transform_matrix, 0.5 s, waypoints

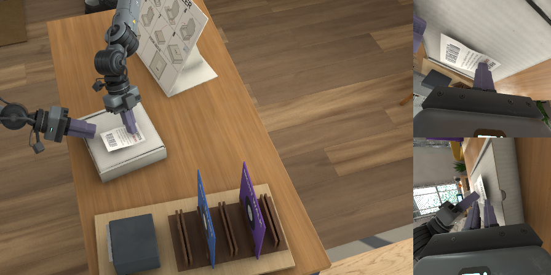R 301 -186 84, 79 49 -38, -25 -31 -92, 13. L 388 -111 67, 39 -27 -88, 28 95 -16, 0. Base. Camera 995 -760 1181, -29 52 -80, 87 49 1
right matrix: 0.566 -0.250 0.785 0.301 -0.815 -0.312 0.488 -0.186 0.123 -0.917 -0.381 0.084; gripper: 0.013
left matrix: -0.880 0.276 0.386 0.388 0.180 0.947 -0.266 -0.111 -0.439 -0.164 -0.883 0.067; gripper: 0.000
base: 0.000 0.000 0.000

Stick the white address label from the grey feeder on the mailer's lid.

right matrix: 0.658 -0.435 0.615 0.328 -0.744 -0.503 0.440 -0.183 0.118 -0.747 -0.655 0.099; gripper: 0.028
left matrix: -0.877 0.277 0.392 0.351 0.177 0.946 -0.272 -0.086 -0.446 -0.170 -0.879 0.117; gripper: 0.040
base: 0.001 0.000 0.000
